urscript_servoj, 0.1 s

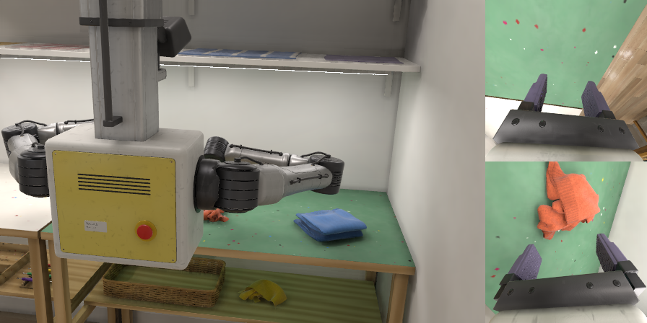R joints 79 38 -82 127 48 -86 -16, 491 -93 922, 59 15 -80, 77 19 60, 94. L joints 86 43 -80 114 90 -97 -17, 470 174 940, 0 0 -100, -100 -3 0, 60. Torso joints 306. Base. Camera -984 -388 1456, 95 13 -29, 14 -99 3
servoj([1.3802, 0.6647, -1.4316, 2.2238, 0.8408, -1.4943, -0.2815]) # right
rq_move(0) # right
servoj([1.5040, 0.7540, -1.4014, 1.9924, 1.5767, -1.7002, -0.3020]) # left
rq_move(91) # left
set_torso([0.306])
set_base([0.000, 0.000, 0.0000])

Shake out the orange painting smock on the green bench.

servoj([1.3400, 0.6430, -1.4595, 2.1778, 0.7431, -1.4482, -0.2829]) # right
rq_move(92) # right
set_base([0.000, 0.000, -0.0001])
